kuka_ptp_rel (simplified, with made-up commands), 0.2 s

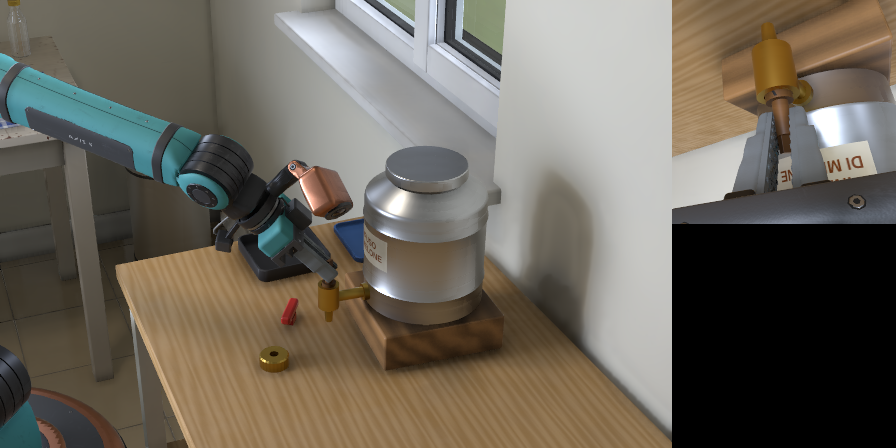R joints 17 -10 114 25 38 -36, 678 -125 982, 68 6 -73, -9 100 0, 10. Camera 767 -1520 1843, -5 87 -49, 100 5 -1

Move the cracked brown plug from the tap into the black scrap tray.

PTP_REL {A1 -3.22, A2 -0.25, A3 0.10, A4 -16.79, A5 -1.69, A6 22.95}
GRIP(0.0)
